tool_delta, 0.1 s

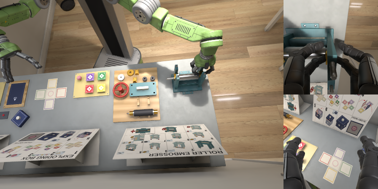R -656 652 371, 36 62 -70, -87 -5 -49, 126, tips 18 -74 147, 18 74 147, -18 74 147, -18 -74 147. L 223 810 414, 6 100 0, 100 -6 4, 30, tips 19 23 146, 18 -23 147, -18 -17 146, -18 16 145. Base. Camera 918, -11 94 34, 99 12 0

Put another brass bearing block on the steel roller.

R501499500 L500501503505500500500t500500500i500500500m500518493r500483493 B500500500
